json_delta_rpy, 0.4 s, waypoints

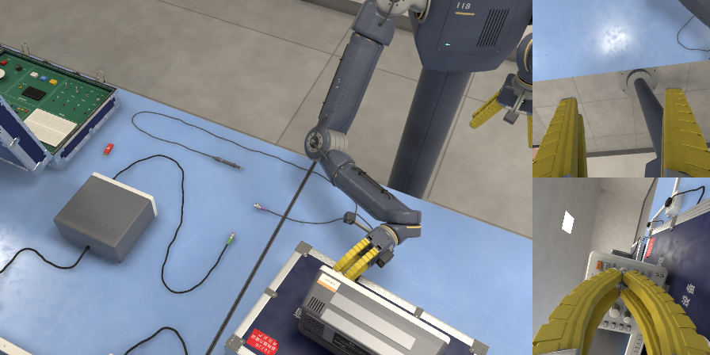R 751 -394 240, 68 -74 3, -8 -12 -99, 0. L 446 3 413, 0 0 -100, -43 -90 0, 110. Camera 1365 -561 1388, -62 0 -79, -2 100 1

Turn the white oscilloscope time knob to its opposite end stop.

{"right": {"position": {"x": 2.6, "y": -1.1, "z": -7.6}, "rotation": {"roll": 23.4, "pitch": -14.4, "yaw": -3.2}}, "left": {"position": {"x": 0.5, "y": -0.1, "z": -0.2}}}
